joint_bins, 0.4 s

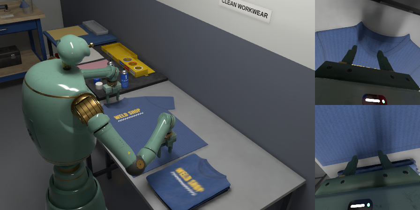R joints 28 39 -23 108 100 -140 -5, 429 -304 53, -1 0 -100, 100 0 -1, 60. L joints 37 48 -38 108 100 -126 -7, 431 303 56, -1 1 -100, 100 0 -1, 60. Torso joints 333. Base. Camera -332 -1337 1194, 47 69 -55, 83 -55 3

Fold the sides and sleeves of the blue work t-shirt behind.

167 101 121 64 102 138 91 139 160 97 125 64 115 127 95 139 128 128 128 128
